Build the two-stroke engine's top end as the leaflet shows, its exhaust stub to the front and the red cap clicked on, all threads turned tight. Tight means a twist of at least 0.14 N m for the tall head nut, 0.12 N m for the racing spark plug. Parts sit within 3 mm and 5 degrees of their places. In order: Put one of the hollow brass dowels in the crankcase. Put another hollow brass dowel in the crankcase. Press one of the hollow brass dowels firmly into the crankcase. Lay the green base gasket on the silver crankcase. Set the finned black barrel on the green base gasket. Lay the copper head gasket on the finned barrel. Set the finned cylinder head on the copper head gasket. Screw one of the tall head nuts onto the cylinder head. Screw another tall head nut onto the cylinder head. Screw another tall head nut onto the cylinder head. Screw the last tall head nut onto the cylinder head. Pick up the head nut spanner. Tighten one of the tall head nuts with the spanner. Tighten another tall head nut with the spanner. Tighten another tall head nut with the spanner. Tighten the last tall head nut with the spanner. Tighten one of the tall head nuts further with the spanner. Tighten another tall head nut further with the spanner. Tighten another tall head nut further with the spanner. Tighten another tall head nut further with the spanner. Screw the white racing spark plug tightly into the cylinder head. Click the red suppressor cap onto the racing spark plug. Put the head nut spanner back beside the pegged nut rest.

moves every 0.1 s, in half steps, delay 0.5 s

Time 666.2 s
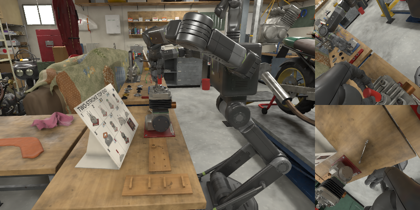C520 R496560582525500403498600500066t515506624i524587625m506588626r490540566l479539559e563523637 L502546497500600500482500402012t515466624i523440625m505438624r490457556l478458551e530496404

Lt500501500i500499500m499500500
Lm499499500
Lt500501499i500498500m500498500
L501498498t500501499i500497500m500497500
L502482497t500506500i500494500m500494500r500501501l500501501
L502460497t499510500i500492500m501491501r500501502l501502504e508480503
L503432495500498500500t500508500m501494501r500502506l500501503e514468505
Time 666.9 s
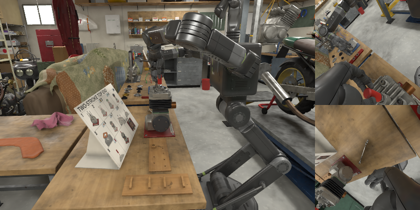C520 R496560582525500403498600500066t515506624i524587625m506588626r490540566l479539559e563523637 L502546497500600500482500402016t515468624i524439625m504437624r490457556l478458551e530496405

L503420485500496500500t500504500m501499500r500501504l501502505e520466499
L508430452500486500500m501501500l500500503e539478468
L510452415500478500500t500499500r500502503l500500503e559496436
L513476385500470500500r500502503l500500502e574510417
L514490376500468500500r500501503e582524413
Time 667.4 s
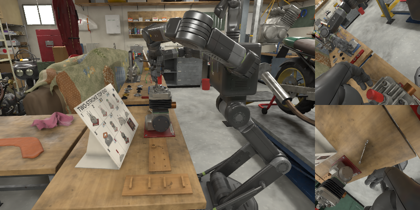C520 R495560582525500403498600500066t515506624i524587625m506588626r490540566l479539559e563523637 L502542497500600500482500402032t515476624i524431625m505429625r490458558l478459553e530495405

L515496375500466500500e585530418
L514498376500466500500r500499501l501500501e586540423
L514496376500466500500r500499501e584544434
L514498376498468499500r500499501e585550439
L513496378498468499500l500501501e580550451
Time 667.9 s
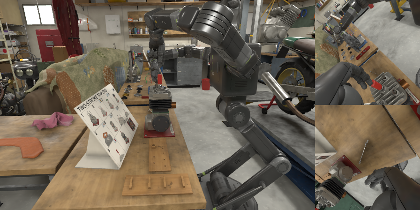C520 R495560582525500403498600500066t515506624i524587625m506588626r490540566l479539559e563523637 L504530481500600500498500400034t515478624i524429625m506429625r490461564l478460558e541492395

L513496378498468499500
L511496381500468500500
L511498389500470500500
L509498409498474499500
L508498435498482499500
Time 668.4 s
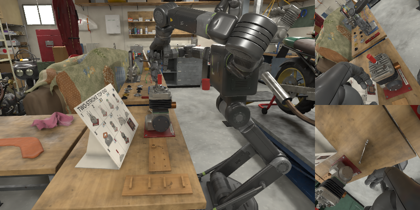C520 R496560582525500403498600500066t515506624i524587625m506588626r490540566l479539559e563523637 L507529452500600500525500403034t515478624i524429625m506429625r490460566l479460559e561501377

L504496466
hold
hold
L499500502
hold
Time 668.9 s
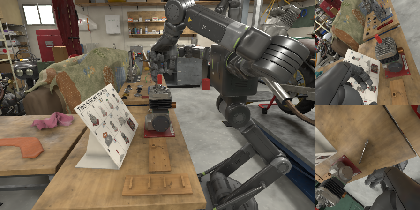C520 R496560582525500403498600500066t515506624i524587625m506588626r490540566l479539559e563523637 L510529426500600501548500412034t515478624i524429625m506429625r490460566l479461560e577514369

hold
hold
L499500502
hold
hold
hold
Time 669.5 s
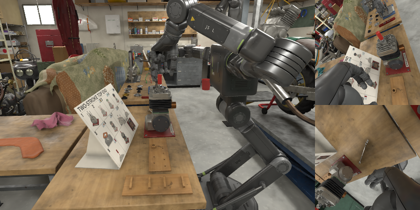C520 R496560582525500403498600500066t515506624i524587625m506588626r490540566l479539559e563523637 L510529423500600500549500413034t515478624i524429625m506429625r490460566l479461560e579516369

hold
R498498499500502500500
R492494494497504501500
R485488487493510500500
R473484479488516499500
R465478473486524500500
R455470469481528499500
R447462468475536497500
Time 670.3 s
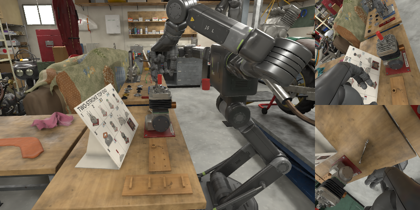C520 R495560582524500403498600500066t515506624i524587625m506588626r490540566l479539559e563523637 L510529424500600500549500413034t515478624i524429625m506429625r490460566l479461560e579516369

R438454470472540495500 L500498500
R432448473467546492500
R423444478463550487500e500500500
R417442487456556482500
R415442497452558474500
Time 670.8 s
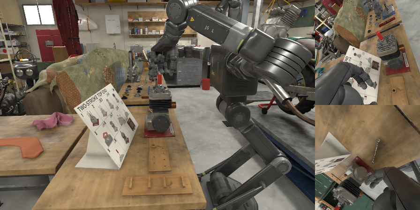C520 R487554576508489401497599489066t515506624i524587625m506588626r490540566l479539559e562524637 L510529424500600500549500413034t515478624i524429625m506429625r490460566l479461560e579516369

R414444512448562469500
R414452526446564463500
R417466540442564458500
R423482549438564453500
R432502557435564446500
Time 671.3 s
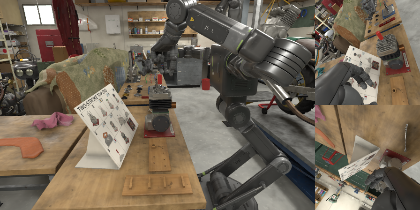C520 R467541571467462414496592461066t515506624i524587625m506588626r490540566l479539559e562525636 L509529424500600500549500413034t515478624i524429625m506429625r490460566l479461560e578516369

R441520564436564441500
R450536577434566438500
R461546585434566438500
R474560587434566438500e491502496
R491572584435566436500e491506496
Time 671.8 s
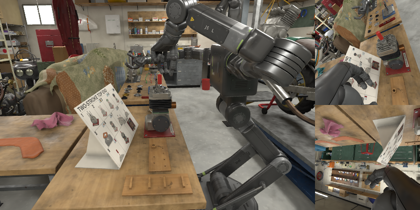C520 R446532581419452465493566425066t515506624i524587625m506588626r490540566l479539559e561527636 L509529424500600500549500413034t515478624i524429625m506429625r490460566l479461560e578516369

R506582584433564432500e491508496
R517580585433564432500e489506495
R525570577435560436500e487504494
R534562564435556439500e487504494
R539554546436548444500
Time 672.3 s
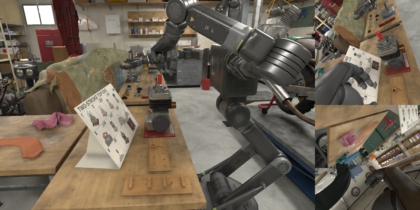C520 R435544602405498530471527408066t515506624i524587625m506588626r490540566l479539559e560527636 L509529424500600500549500413034t515478624i524429625m506429625r490460566l479461560e578516369

R544544525439542448500
R546534507443536452500
R544522496446528455500
R538512490451522462500
R533502487455518469500
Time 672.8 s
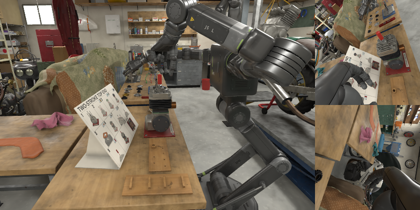C520 R442564621444565551436505423066t515506624i524587625m506588626r490540566l479539559e558529635 L509529424500600500549500413034t515478624i524429625m506429625r490460566l479461560e579516369

R529498486462514474500
R524494490469512479500
R517492492475508483500
R512492493481506489500
R506492495487504494500
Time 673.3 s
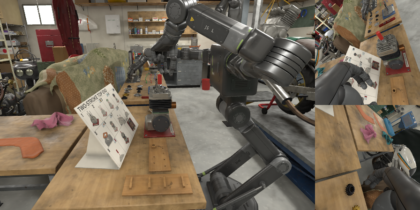C520 R453572621484596523419501441066t515506624i524587625m506588626r490540566l479539559e555529634 L509529424500600500549500413034t515478624i524429625m506429625r490460566l479461560e578516369

hold
R501498498498500499500
hold
hold
hold
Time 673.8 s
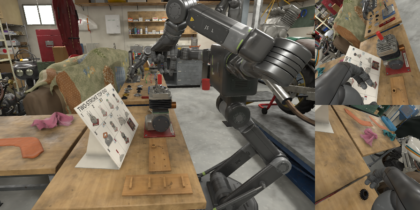C520 R458571618499600501415500447066t515506624i524587625m506588626r490540566l479539559e554529633 L509529424500600500549500413034t515478624i524429625m506429625r490460566l479461560e578516369

B499501500
B496507500
B491517500
B484529500
B478539500
B473548500
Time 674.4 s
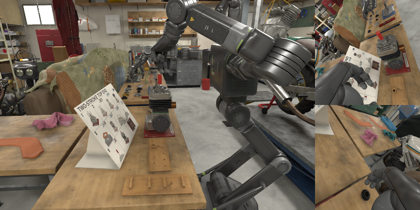C520 R458571617500600500415500447066t515506624i524587625m506588626r490540566l479539559e554529633 L509529424500600500549500413034t515478624i524429625m506429625r490460566l479461560e578516369

B470554500
B468558500
B467559501
B467559501
B468557500
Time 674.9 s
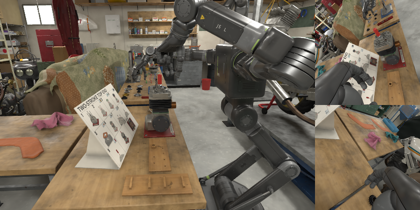C520 R465571605500600500415500447066t515506624i524587625m506588626r490540566l479539559e560529623 L516529411500600500549500413034t515478624i524429625m506429625r490460566l479461560e585517358

B471552500
B475545500
R499500504 B480536500
B485527500
B492516500
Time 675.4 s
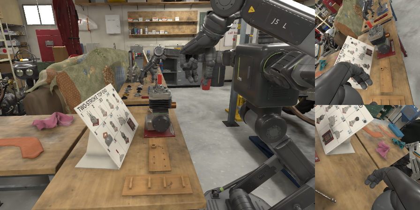C520 R481571574500600500415500447066t515506624i524587625m506588626r490540566l479539559e576529593 L533529380500600500550500413034t515478624i524429625m506429625r490460566l479461560e600516329

hold
hold
hold
hold
hold
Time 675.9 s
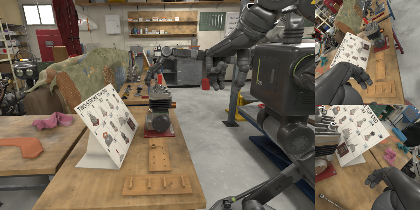C520 R493570554500600500415500447066t515506624i524587625m506588626r490540566l479539559e588529571 L544529360500600500550500413034t515478624i524429625m506429625r490460566l479461560e612516307

hold
hold
hold
hold
R499526502t500501500i500498500m500498500
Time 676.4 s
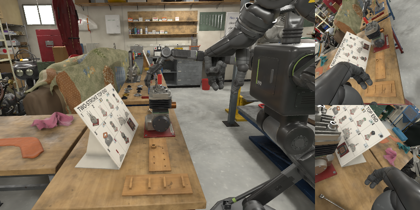C520 R492571554500600500415500447066t515506624i524587625m506588626r490540566l479539559e588529570 L543529361500600500549500413034t515478624i524429625m506429625r490460566l479461560e613516305

R497554501t500507500i500492500m500493500
R496590499t500512500i500488500m500488500
R494608498t500511500i500488500m500488500
R494620498500498500500t500510500i500488500m500487500
R493618500t500510500i500490500m500489500
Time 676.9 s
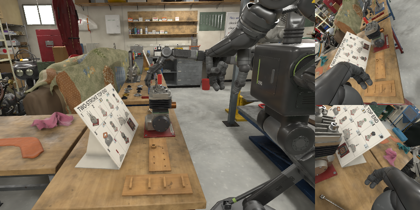C520 R493571554500600500415500447066t515506624i524587625m506588626r490540566l479539559e588529570 L544529360500600500550500413034t515478624i524429625m506429625r490460566l479461560e613516305

R494602498t500509500i500495500m500494500e484536484
R496584499t500504499i500497500m500496499e486528485
R498566499t502522493i499487496m500488495r500500498l500501499
R500554500t500501500i500499500m500499500r500500501l500500501
R503532499t501512497i499495499m500495499r500500499l500500499
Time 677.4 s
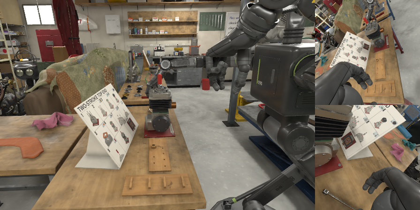C520 R491594553500600500415500447035t515520625i524570625m506570626r490540566l479539559e587537568 L544529360500600500550500413034t515478624i524429625m506429625r490460566l479461560e613516305

R502514501t499491503i501506502m500506502r500500501l500500501
hold
hold
hold
R501506498t500501500i500499500m500499500
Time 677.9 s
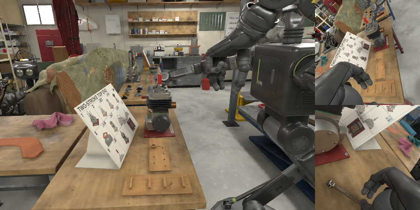C520 R490613553500600500416500446011t516535622i523561624m506561624r490540566l479539559e583544565 L544529360500600500550500413034t515478624i524429625m506429625r490460566l479461560e613516305

R501516498
R501524498
R500524500
R500522500
R500520500
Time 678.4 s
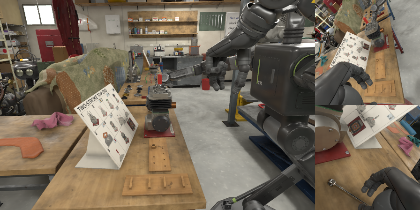C520 R490614553500600500416500446021t515528624i524565625m506565625r490540566l479539560e583545564 L544529360500600500550500413034t515478624i524429625m506429625r490460566l479461560e613516305

R500514500
hold
hold
Rt500502500i500497500m500498500
Rt500505500i500495500m500496500
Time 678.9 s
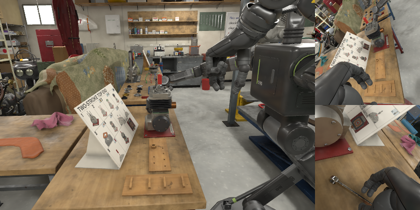C520 R490619553500600500416500446019t515530624i524564625m506564625r490540566l479539560e582548563 L544529360500600500550500413034t515478624i524429625m506429625r490460566l479461560e613516305

Ri500495500m500496500
Rt499504500i500494500m500496500
Rt499504500i500494500m500496500
Rt500504500i500494500m500496500
Rt500504500i499494499m500496500
Rt501500500i499499499m500496500
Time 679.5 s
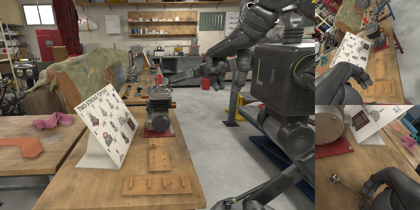C520 R490621553500600500416500446014t516532624i524561626m506562625r490540566l479539560e582549562 L544529360500600500550500413034t515478624i524429625m506429625r490460566l479461560e613516305

Rt500500499m500495500
Rt501505498i499497499m500499499
Rt501515495i499492498m500497497r500500498l500500498
Rt502523492i498489497m499493496r500500497
Rt502524491i497488495m499491495l501500497
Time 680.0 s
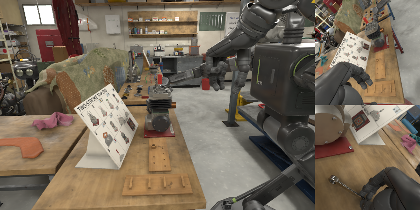C520 R490620553500600500416500446003t515537625i524554626m506556625r490540566l479539560e582549562 L544529360500600500550500413034t515478624i524429625m506429625r490460566l479461560e613516305

Rt502522491r500500497
Ri497487494r500500497l501501498
Rl500500498
Rt503522491r500500497l500500498
hold
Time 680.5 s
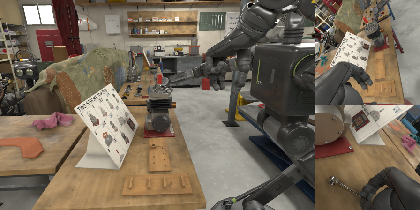C520 R490620553500600500416500446000t515539624i524553626m506554625r490540564l478539558e582549562 L544529360500600500550500413034t515478624i524429625m506429625r490460566l479461560e613516305

R503492499r499501497l500501498
R503480499
R500468500
R500464500m499490495r500501498l500501498
R500470500
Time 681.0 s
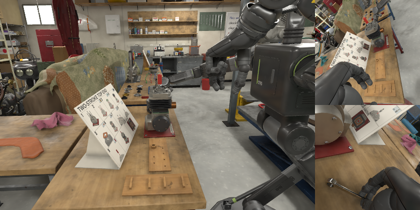C520 R490620553500600500416500446000t515539624i526552625m506554625r491540560l479540555e582549562 L544529360500600500550500413034t515478624i524429625m506429625r490460566l479461560e613516305

hold
hold
Rt504522491i495488495r500501500
hold
R506496499500498500500
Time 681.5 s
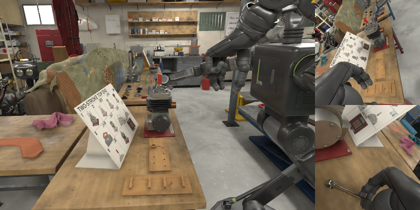C520 R490616553500600500416500446000t515539624i526551625m506554625r490541557l478541552e583547564 L544529360500600500550500413034t515478624i524429625m506429625r490460566l479461560e613516305

R518486498500490500500
R537472496500478500500
R555462494500468500500i495487494
R568460489500462500500e545474531
R581468481502460501500
